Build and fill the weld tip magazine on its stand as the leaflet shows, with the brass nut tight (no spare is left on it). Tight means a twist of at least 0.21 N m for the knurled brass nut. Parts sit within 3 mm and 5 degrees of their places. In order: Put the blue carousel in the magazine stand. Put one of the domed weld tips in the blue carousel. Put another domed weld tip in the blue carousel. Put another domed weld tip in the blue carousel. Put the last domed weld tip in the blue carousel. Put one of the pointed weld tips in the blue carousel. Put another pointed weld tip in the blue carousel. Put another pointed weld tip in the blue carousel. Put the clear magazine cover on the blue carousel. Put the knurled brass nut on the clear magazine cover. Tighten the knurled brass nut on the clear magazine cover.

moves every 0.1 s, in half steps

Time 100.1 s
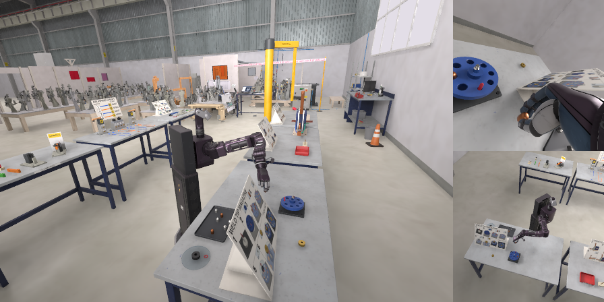C520 R552654511500600500511501401008t512527604i520548606m505549605r491536547l482535543e548609601

R613494470
R613492467498496499500
R613492463498496499500
R595504453499496497500
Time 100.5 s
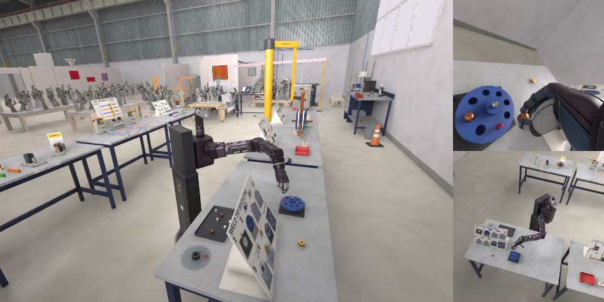C520 R575653504499600500514500401008t512527604i520548606m505549605r491536547l482535543e549615592

R567524442499496497500
R537542447
R513554468
R500546491
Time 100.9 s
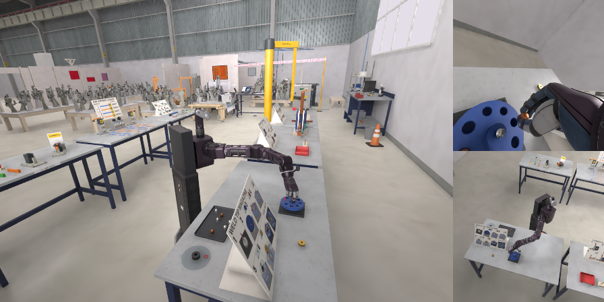C520 R583661496499600500515500401008t512527604i520548606m505549605r491536547l482535543e546622578

R497524501
hold
hold
hold
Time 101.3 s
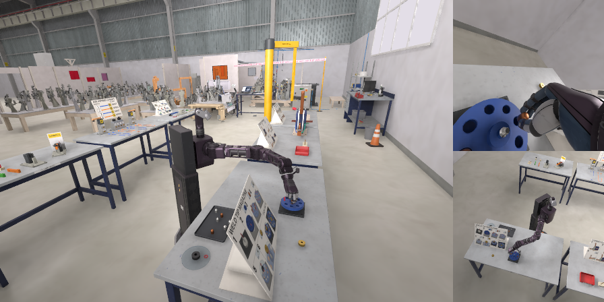C520 R583664496500600500515500401008t512527604i520548606m505549605r491536547l482535543e546624578

hold
Re497494496
R495498502
hold
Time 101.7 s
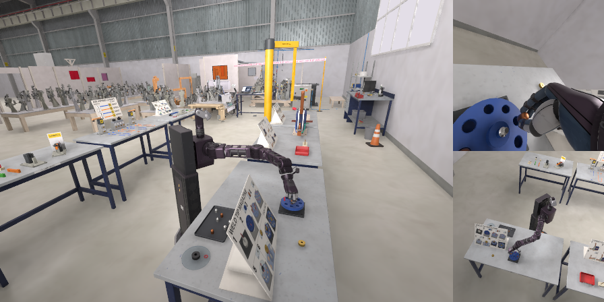C520 R583664496500600500515500401008t512527604i520548606m505549605r491536547l482535543e546623578

hold
R499500502
Rt503513496
hold
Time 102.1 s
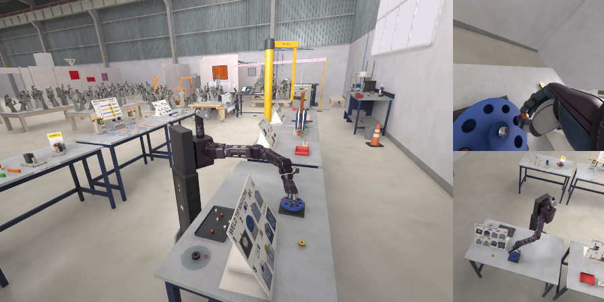C520 R583664496500600500515500401008t512527604i520548606m505548605r491536547l482535543e546623578

R497506501
R498516499
R500520500501500498500
R499518502
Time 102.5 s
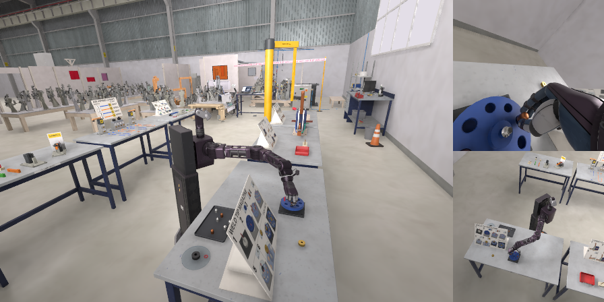C520 R583667495500600500515500401008t513527604i520548606m505548605r491536547l482535543e546625578

R498514503
R498512503
R499508502
hold
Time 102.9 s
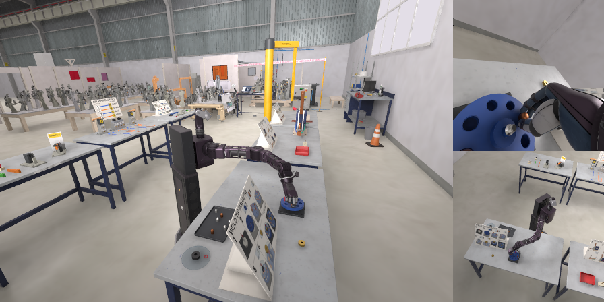C520 R583670495501600500515500401008t513527604i520548606m505548605r491536547l482535543e546626578

hold
R499498502t502510497i499494498m500496498
Rt501503499i500498499m500499499
R499496502t500499500i500501500m500501500
R499490502t500497500i500503500m500503500
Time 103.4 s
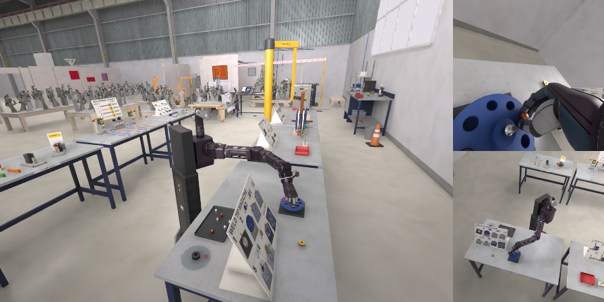C520 R583670495501600500515500401010t512526605i521549606m505549605r491536547l482535543e546626578

R498472503t500495500i500505500m500505500
R495448504t500494500i500509499m500507500r500500503l501498502
R494424515500504500500t500498500i499506500r500499503l500499502
R487414527500508500500t500501500i499503500m500502501r500498506l500499505
